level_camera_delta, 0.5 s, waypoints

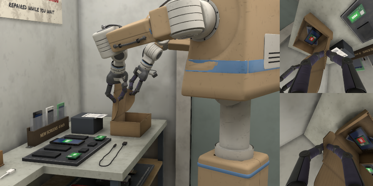R -45 231 1664, -46 85 27, 34 45 -83, 0, tips 0 -8 146, 0 7 145. L -104 233 1446, -10 88 46, -89 13 -44, 0, tips 0 6 146, 0 -8 146. Base. Camera 398, 0 14 99, 100 0 0

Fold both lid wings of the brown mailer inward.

R508503481481536511500t500512494i500491496 L517502510506462486500t500489495i500516492 B500500500
